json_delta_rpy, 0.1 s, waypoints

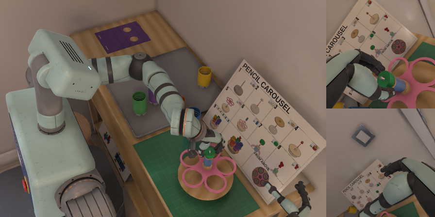R 495 -403 367, 24 97 -7, 90 -25 -37, 81, tips 13 -10 103, 18 89 104, 3 90 105. L 472 -146 183, 0 0 -100, -99 12 0, 39, tips 13 -13 105, 18 -65 106, 3 -65 105. Base. Camera 49 -641 1116, 30 58 -75, 89 -45 1

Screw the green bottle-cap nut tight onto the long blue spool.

{"right": {"position": {"x": -0.8, "y": 0.5, "z": 0.4}, "rotation": {"roll": -0.2, "pitch": 0.2, "yaw": 0.7}}, "left": {"rotation": {"roll": 0.3, "pitch": -0.1, "yaw": 0.7}, "grip": 0.29, "thumb": {"thumb_x": 0.1, "thumb_y": -7.9, "thumb_z": 0.1}, "index": {"index_x": 0.0, "index_y": 8.7, "index_z": -0.7}, "middle": {"middle_x": 0.0, "middle_y": 8.3, "middle_z": 0.0}}}
